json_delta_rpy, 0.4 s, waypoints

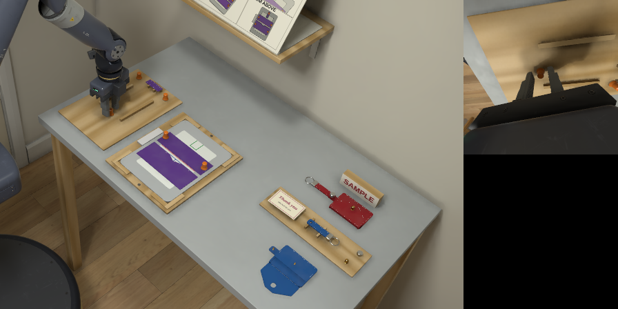R 491 -27 24, 0 0 -100, 98 18 0, 30. Base. Camera -298 -1020 1212, 56 40 -73, 67 -73 13

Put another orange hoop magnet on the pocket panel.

{"arm": {"position": {"x": 0.6, "y": 0.1, "z": -2.3}, "rotation": {"roll": 0.0, "pitch": -0.1, "yaw": 0.0}, "grip": 0.00}, "base": {"forward": -0.1, "left": -0.3, "turn_left": 0.0}}
